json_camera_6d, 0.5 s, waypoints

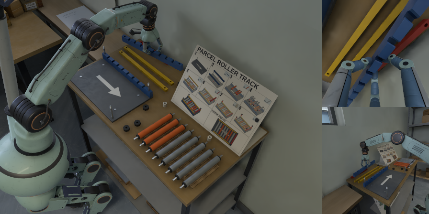R -48 -293 1628, 6 61 79, 61 -65 46, 30, tips 0 -17 147, 23 12 147, -23 11 147. Base. Camera 1108, 0 -66 -75
{"arm": {"position": [-0.048, -0.293, 1.628], "rotation": [-0.791, -0.452, 0.412, 0.608, -0.648, 0.459], "gripper": 0.030, "thumb": [0.000, -0.017, 0.147], "index": [0.023, 0.012, 0.147], "middle": [-0.023, 0.011, 0.147]}, "base": [0.000, 0.000, 0.000]}

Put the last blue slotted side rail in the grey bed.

{"arm": {"position": [-0.111, -0.288, 1.553], "rotation": [-0.999, 0.004, 0.047, 0.027, -0.775, 0.632], "gripper": 0.015, "thumb": [0.000, -0.004, 0.141], "index": [0.019, 0.001, 0.143], "middle": [-0.020, 0.001, 0.144]}, "base": [0.000, 0.000, 0.000]}
